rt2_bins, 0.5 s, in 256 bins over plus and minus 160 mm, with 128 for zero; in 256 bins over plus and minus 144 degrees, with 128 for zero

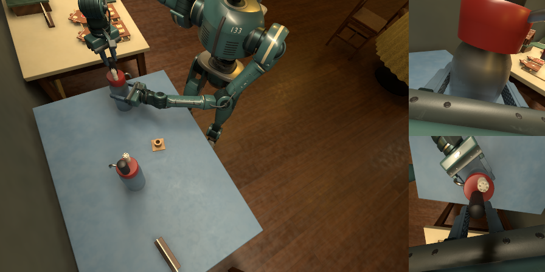R 466 -307 1145, 0 0 -100, 99 -15 0, 28. L 479 -305 984, 24 -97 -8, -97 -24 0, 79. Base. Camera 879 255 1768, -47 -11 -88, -49 86 15

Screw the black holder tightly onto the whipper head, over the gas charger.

0 128 128 128 128 128 127 165 128 128 128 128 128 128 0 128 128 128
